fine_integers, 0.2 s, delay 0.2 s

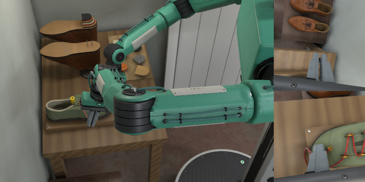R 603 -101 92, 8 46 -88, 95 23 21, 0. L 635 123 249, 26 28 -92, 92 20 32, 4. Base. Camera 414 937 1450, 5 -63 -78, -100 -8 0
60289,-10108,9186,-17123,-22831,-6391,0,63536,12346,24856,18640,24106,6026,413,0,0,0

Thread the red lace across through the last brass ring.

61160,-13513,8161,-17150,-22842,-6368,0,61217,15834,29404,18807,24913,7308,16,2,-1,0
